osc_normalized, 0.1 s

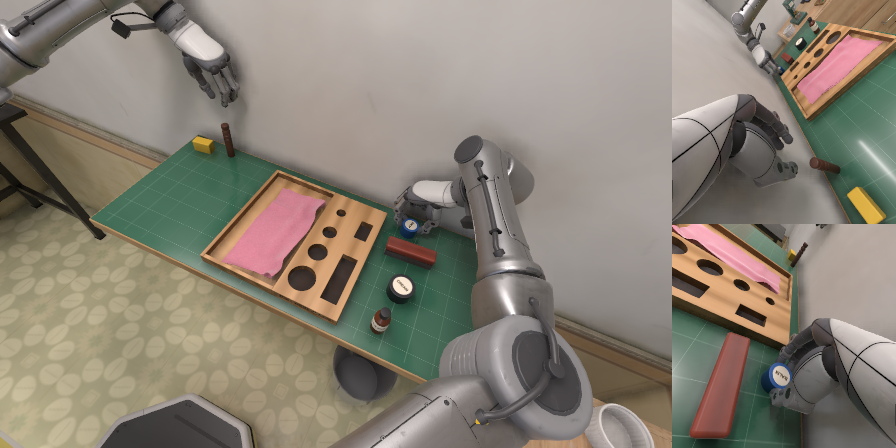R 750 -339 30, 0 0 -100, 25 97 0, 32, tips 14 26 134, 26 75 135, 7 73 135, -11 44 65. L 766 184 177, 19 0 -98, -1 100 0, 26, tips 15 -29 134, 26 -72 136, 7 -72 135, -11 -44 71. Base. Camera 252 -315 574, 59 19 -78, 41 -91 9

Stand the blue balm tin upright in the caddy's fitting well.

[-0.005, 0.005, 0.067, 0.000, 0.000, 0.000, 0.66, 0.000, 0.000, 0.000, -0.001, -0.006, 0.000, 0.000, 0.000, 0.000, 0.000, 0.001, -0.006, 0.000, 0.000, 0.000, 0.000, 0.000, 0.000, 0.49, 0.000, 0.000, 0.000, 0.000, 0.000, 0.000, 0.000, 0.000, 0.000, 0.000, 0.000, 0.000, 0.000, 0.000, 0.000]
